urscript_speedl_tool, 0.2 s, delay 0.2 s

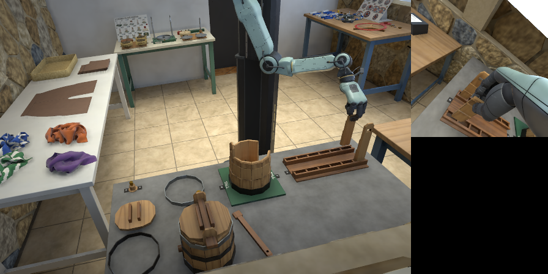R 640 722 1160, 1 100 0, 18 0 -98, 5, tips 20 42 148, 31 66 150, 10 67 149, -13 51 68. Base. Camera 935, -4 56 83, 100 8 0

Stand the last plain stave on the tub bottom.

speedl(in_tool([-0.228, 0.049, -0.017, 0.03, 0.00, 0.45]), a=5)
rq_move(255)
set_thumb([0.000, 0.000, 0.000])
set_index([0.000, 0.000, 0.000])
set_middle([0.000, 0.000, 0.000])
set_ring([0.000, 0.000, 0.000])
set_base([0.000, 0.000, 0.00])
